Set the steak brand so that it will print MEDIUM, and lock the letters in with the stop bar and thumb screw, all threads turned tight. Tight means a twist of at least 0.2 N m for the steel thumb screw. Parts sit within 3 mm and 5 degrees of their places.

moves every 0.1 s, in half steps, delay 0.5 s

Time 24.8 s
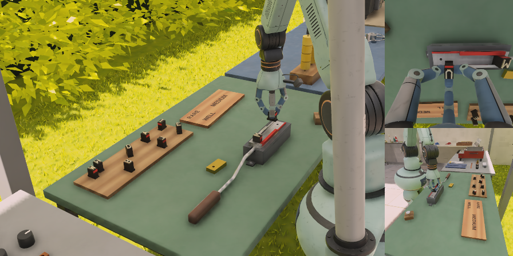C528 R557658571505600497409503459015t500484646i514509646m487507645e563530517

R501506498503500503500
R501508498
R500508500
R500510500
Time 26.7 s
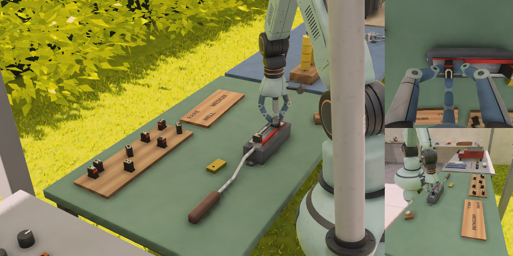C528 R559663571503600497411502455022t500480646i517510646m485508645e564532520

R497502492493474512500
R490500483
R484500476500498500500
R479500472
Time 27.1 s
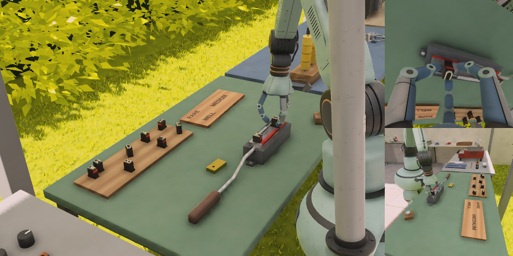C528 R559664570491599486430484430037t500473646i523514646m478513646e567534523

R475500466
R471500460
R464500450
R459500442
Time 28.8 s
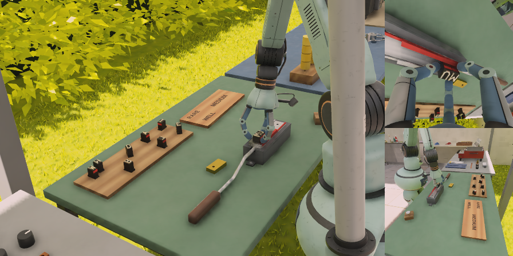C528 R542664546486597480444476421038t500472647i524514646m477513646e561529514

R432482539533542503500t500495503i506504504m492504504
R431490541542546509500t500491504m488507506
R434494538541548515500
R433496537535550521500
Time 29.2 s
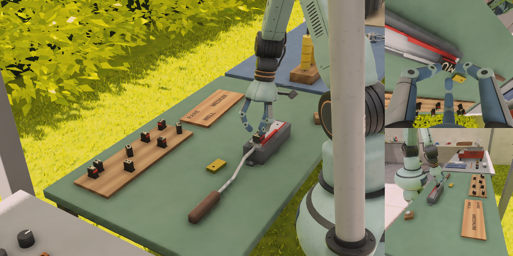C528 R541656547486598483441478422025t500478645i518510644m484509644e562526509

R431498541522554524500
R430500544509556525500
R426500547496556524500
R424500548489556526500
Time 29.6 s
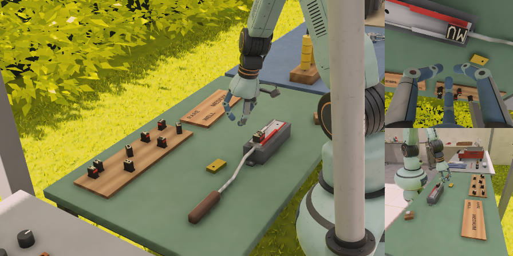C528 R527653556482598513420493441027t500477646i518511646m482510646e560522501

R424500546487556527500
R425502545485556526500
R427506545484556524500
R425508545480556522500
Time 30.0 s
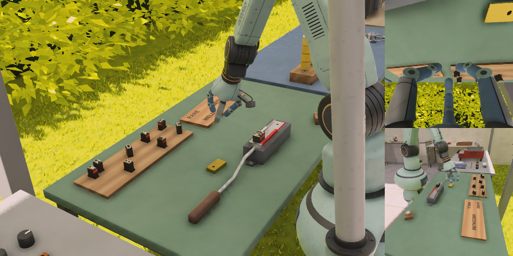C528 R512652565476591533404484476032t500475646i521512647m479512647e555524501

R427508545473554513500
R429510546464550502500
R430514549460548492500
R432516550459546483500
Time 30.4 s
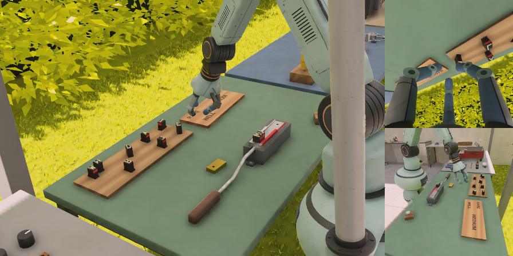C528 R496653575473590534408465518032t500475646i521512647m479512647e547530507

R438518544465540479500
R443522537474534480500
R456528527484528487500
R470532520492522492500
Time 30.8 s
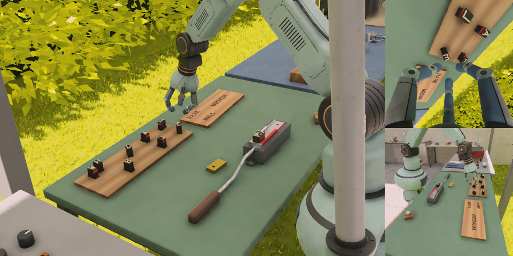C528 R480655585479595522425470559032t500475646i521512647m479512647e538540515

R485520511499512497500
hold
hold
R499498502500500500500
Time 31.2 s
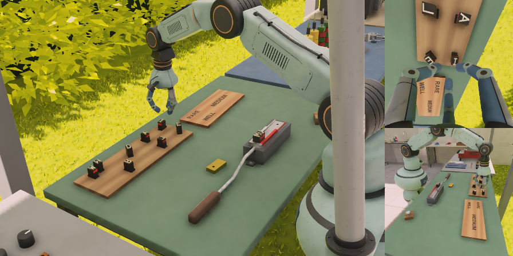C528 R468660592497600502443497582032t500475646i521512647m479512647e526567528

R499500502
hold
R500502500
R499514497500502500500
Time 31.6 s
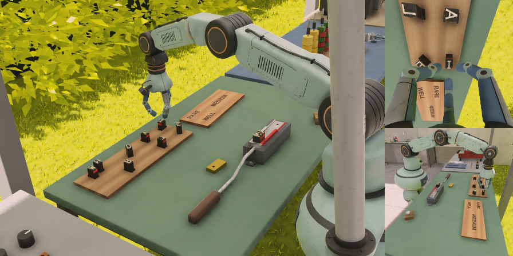C528 R465664594500600500449500586032t500475646i521512647m479512647e522581532

R497528497500504500500
R497536497
R499534497t500504500i496497500m504497500
R500526500t500510500m505497500
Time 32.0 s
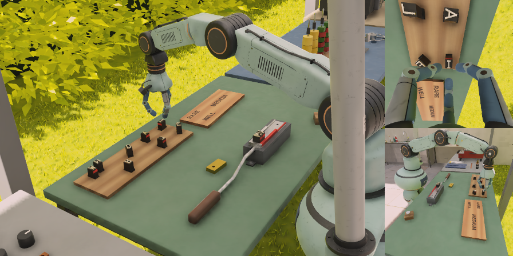C528 R465664594500600500450500586032t500475646i521512647m479512647e522581532

R500518500t500505500i495497500
Rt500505500i495497500m505497500
R500502500t500502499i498499499m502499499
Rt500507497i493495496m508496496
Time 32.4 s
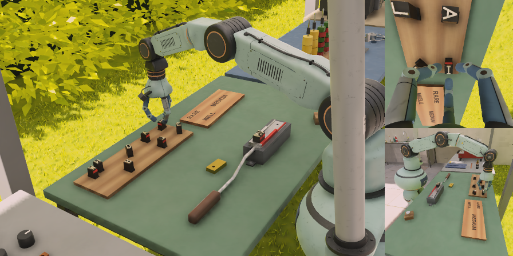C528 R465670594500600500451500587032t500476646i521512647m479512647e521583532

Rt500511494i487492492m513493492
R500496500t500513494i484490491m515491491
R500474500t500510495i487492493m511493494
R502446501502500501500t500508497i491493495m507495497
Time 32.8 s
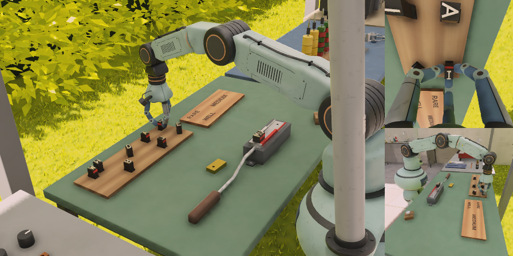C528 R465673594500600500451500587020t500482647i516509647m485509647e521585532

R519428495507492505500
R540426488513480510500t500509496i489491494m509495495
R559436483522474516500t500511495i488490493m511494494
R569458479529472519500t500512494i487489492m512493493
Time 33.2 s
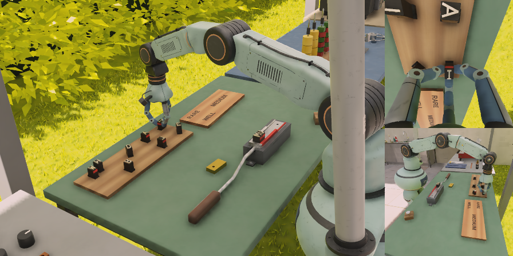C528 R465672594500600500451500587016t500484646i514509646m487507645e521585532

R577472476534470518500
R585478473539466516500
R592484471536462508500m511493494
R596488473529460497500
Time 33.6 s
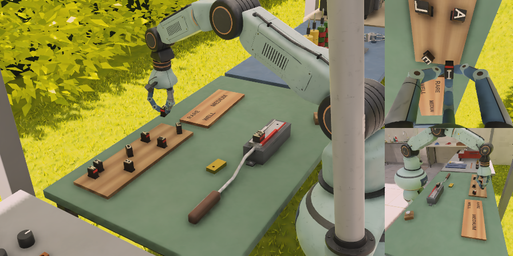C528 R470658593494600507443491582016t500484646i515509646m487507645e525567528

R597490475523458486500
R597492475517458479500
R600496474513456475500
R599500476512456472500
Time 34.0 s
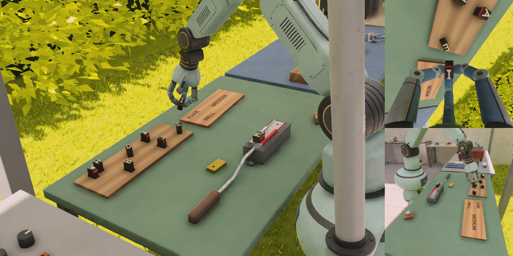C528 R487651589477593530429463560015t500484646i515509646m488507645e539541517

R598502478508458471500
R596504477503458471500
R594508476493458469500i487489491m510493494
R591510479482462466500
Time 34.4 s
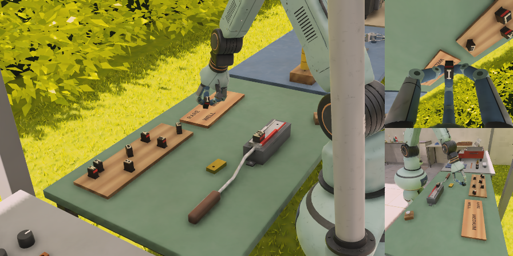C528 R508649584476589538412463529015t500484646i515509646m488507645e551529509

R589514483471464466500
R583516487464466468500
R576522488461470473500
R572528489465474479500
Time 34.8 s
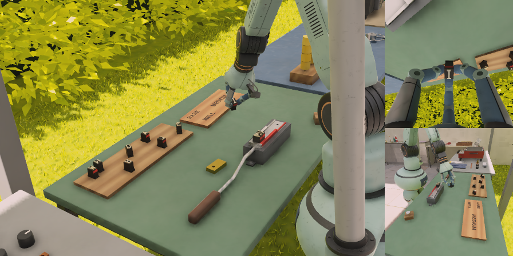C528 R529649579482592536402482498015t500484646i515508646m488507645e558524505

R556532491475480487500
R539538490484482491500t500513494i487488492m509493495
R521530496492488494500
hold
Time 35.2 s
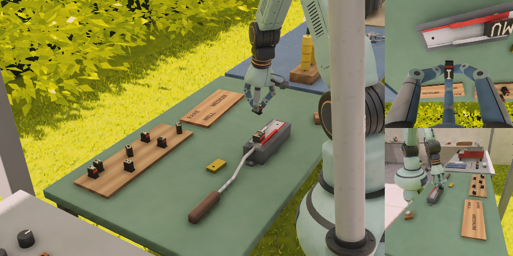C528 R547653574497599512404501473015t500484646i515508646m488507645e562525508

R500502500500500500500
hold
hold
R501502498503500499500
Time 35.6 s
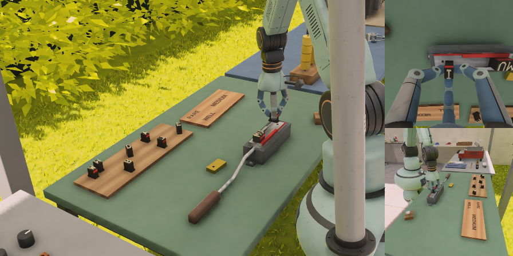C528 R558660572505600496409503459015t500484646i515508646m488507645e564530517

R502504496508500501500
R502506494508500501500
R503508499
R500510500
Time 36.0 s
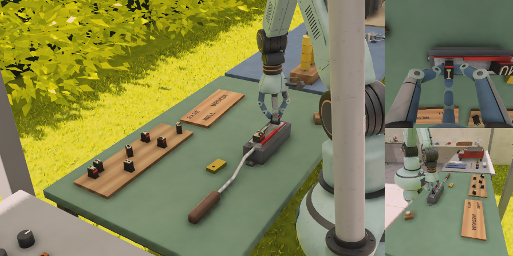C528 R559661572506600496409503458015t500484646i515508646m488507645e563531519

R500510500t500514493i488487491m508493495
R500508500
hold
hold
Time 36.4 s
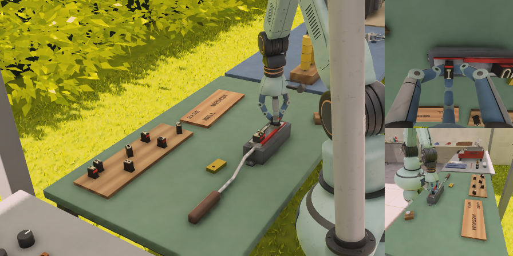C528 R559662571505600500409505458015t500484646i515508646m488507645e563531518

R500502500t500509495i491491494m505496497
Rt500503499i497497499m502499499
R500500500t500499500i501501500m499501500
R500498500499496502500t500497500i503502500m497502500
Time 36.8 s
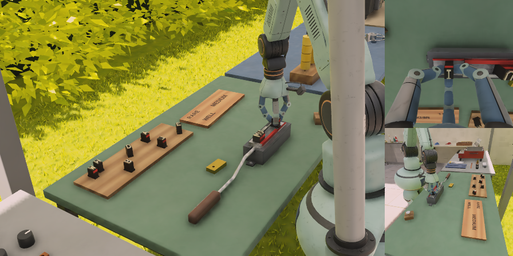C528 R559664571505600500409505458015t500484646i515508646m488507645e563531519

R501500498494480510500t500495500i505502500m495503500
R503502499487464516500t500490500i508505500m491505501
R504502500485456520500t500492500i506503500
R503502499484454522500t500496500
R503502497484454524500
R502502496484456522500i500501500m499501500
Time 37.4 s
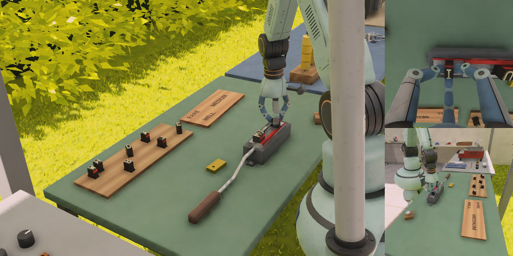C528 R559663571504600500411503455021t500481646i517510646m486508645e563531519

R495500491490472513500
R489500485
R485500479
R485500474
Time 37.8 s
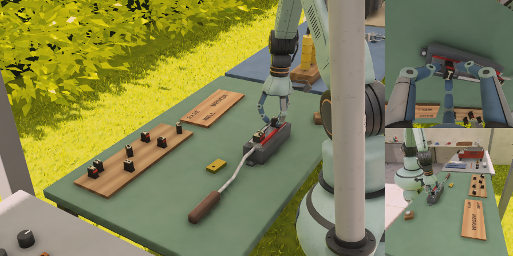C528 R559664570491599488430485430037t500473646i524513646m478512646e567533523

R481500473
R476500468
R469500459
R466500451
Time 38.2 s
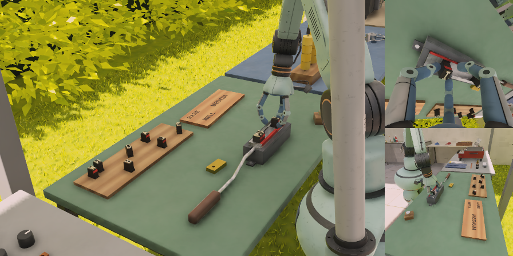C528 R558664568486597480444476420038t500473646i523514646m477513646e568535526

R465500449
R466500451
R477500467
R488500482
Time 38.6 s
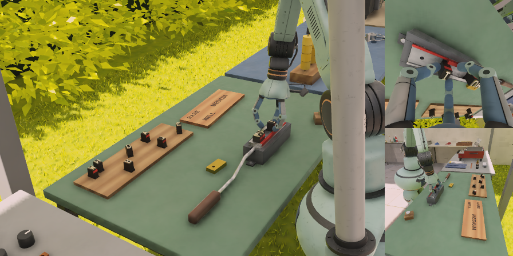C528 R553664561486597480444476421038t500473646i523514646m477513646e566533523

R496500494
hold
Ri500500501
hold
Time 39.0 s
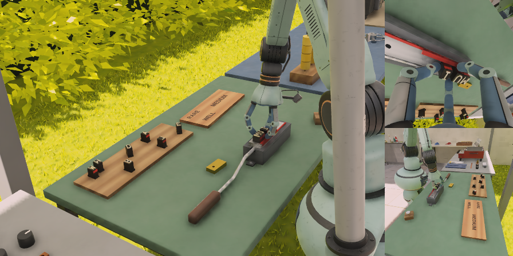C528 R546664551486597480444476421038t500473646i523514646m477513646e563530517

R500496500i498498500m502499500
R498472499t500504499i496498499m504498499
R491446501503502499500t500509497i491495496m509495496
R459450500513512499500t500513495i486492493m514492493
R423466498524520499500t500510496i490494495m510494495
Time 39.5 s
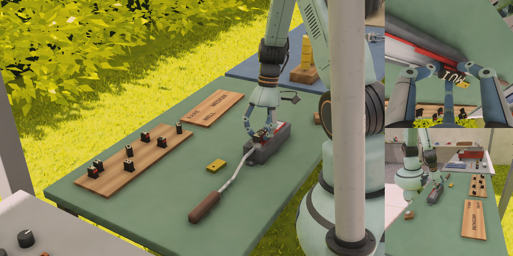C528 R545664550486597480444476421038t500472647i524514646m477513646e562530516

R406480498537526505500t500507498i493496497m507496497
R405488499546528510500t500492504i510506506m489506506
R403494499545532517500
R399496499536534524500
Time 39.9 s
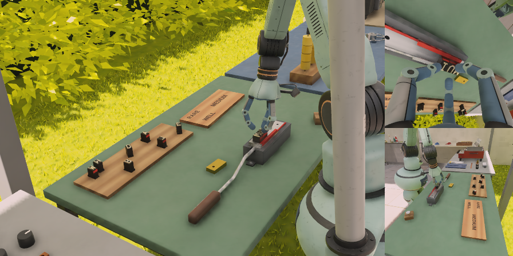C528 R543656550486597483443478421025t500478645i517510644m483510644e563527511

R393498503520536526500
R388498503503536523500
R386498504493534521500i501500500
R387500505488534519500
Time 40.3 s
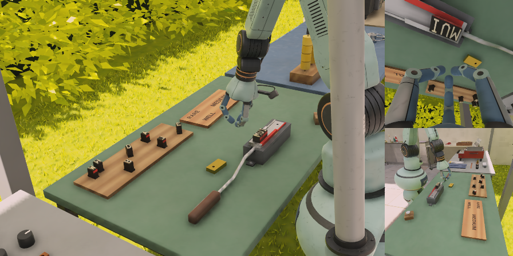C528 R524653550481597513429496430019t500481645i514508644m486508644e559521498

R386502504486536518500
R384504504484536517500
R384508504476536510500
R387512505468534498500
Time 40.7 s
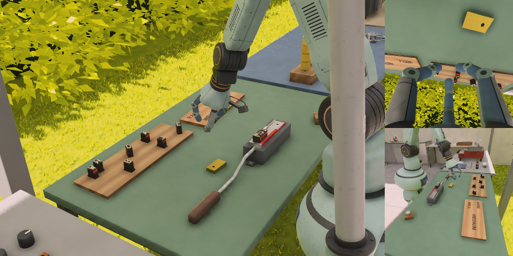C528 R501652551471591529414489450032t500476647i521512647m479512647e552523496

R390516508466532484500
R397518509466528473500
R406520506471524471500
R417522507478522474500
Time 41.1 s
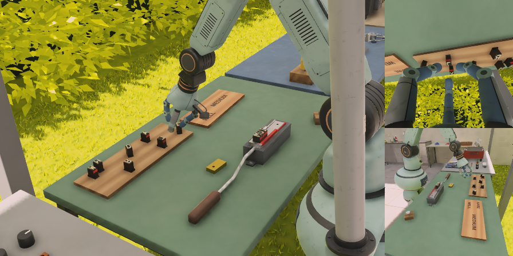C528 R476653552467591527407473476033t500476647i521512647m479512647e542529499

R438530504487518479500
R455534503495512487500
R475522503498506495500
R493508501500502500500
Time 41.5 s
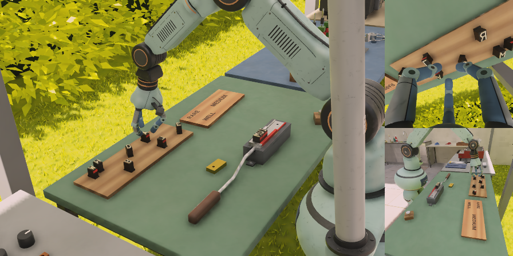C528 R453657552486599508401486504033t500476647i521512647m479512647e525544506

hold
hold
R498516499
R499530497
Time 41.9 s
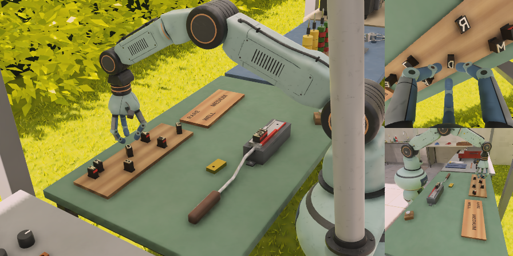C528 R442663552501600500401501516033t500476647i521512647m479512647e511566510

R499536497
R501532498t500506500i495497500m504498500
R500526500t500510500
R500516500t500505500i495497500m505498500
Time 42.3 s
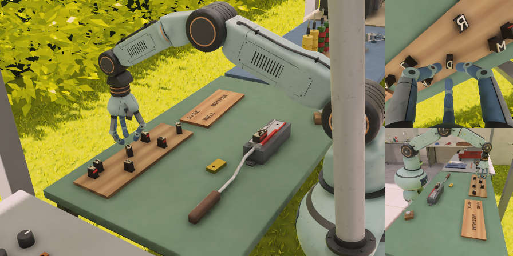C528 R441664552500600500401500517033t500476647i521512647m479512647e510568511

R500508500t500505500i495497500m505497500
Rt500499500i499500500m504497500
Rt500503499i496498498m502498499
Rt500508496i490493494m507496495
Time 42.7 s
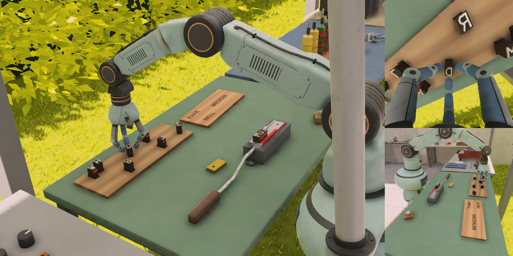C528 R441671552500600500401500517028t500479647i519511647m480511647e509572511

R500496500t500510495i488492493m510495494
R500470500
R504440500499504502500m508496496
R529424503503518508500i490492494
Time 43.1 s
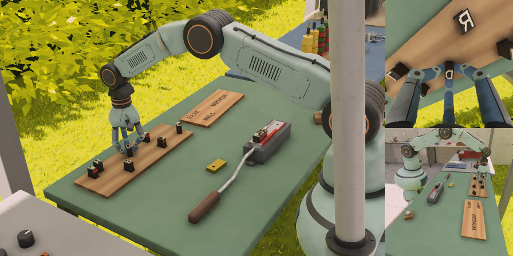C528 R441673552500600500401500517020t500482647i516510647m485508647e509573511

R555428508509532515500t500509496i489491493m509495495
R579442509512542522500t500510496i487490493m510494495
R590460507516546530500t500511495i486489492m512493494
R596474510516548535500t500512494i485489491m513493493
